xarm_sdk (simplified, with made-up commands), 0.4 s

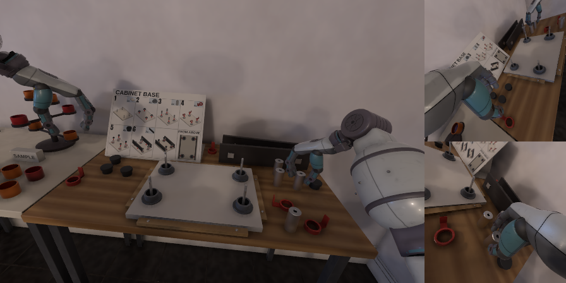R 924 -215 54, 0 0 -100, 57 82 0, 35, tips 22 31 153, 34 86 154, 9 86 154. L 612 458 219, -1 -1 -100, -92 38 0, 52, tips 21 -22 154, 34 -94 155, 9 -94 154. Camera 282 -114 436, 85 32 -43, 38 -93 5
right.set_servo_cartesian([924.0, -215.1, 54.1, 179.9, 0.0, 145.0])
right.set_gripper_position(250)
right.move_thumb(21.9, 30.8, 152.8)
right.move_index(33.7, 86.4, 154.2)
right.move_middle(9.0, 86.0, 154.0)
left.set_servo_cartesian([612.2, 458.0, 219.0, 179.9, -0.5, -112.5])
left.set_gripper_position(372)
left.move_thumb(21.1, -21.6, 153.5)
left.move_index(33.8, -93.7, 154.9)
left.move_middle(8.7, -94.3, 154.2)

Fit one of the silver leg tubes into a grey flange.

right.set_servo_cartesian([923.9, -215.5, 52.7, 179.9, 0.0, 145.0])
right.set_gripper_position(222)
right.move_thumb(21.7, 31.0, 152.9)
right.move_index(33.6, 82.7, 154.6)
right.move_middle(9.0, 83.2, 154.3)
left.set_servo_cartesian([612.0, 457.8, 219.2, 179.9, -0.5, -112.5])
left.set_gripper_position(369)
left.move_thumb(21.2, -21.6, 153.6)
left.move_middle(8.7, -94.4, 154.1)
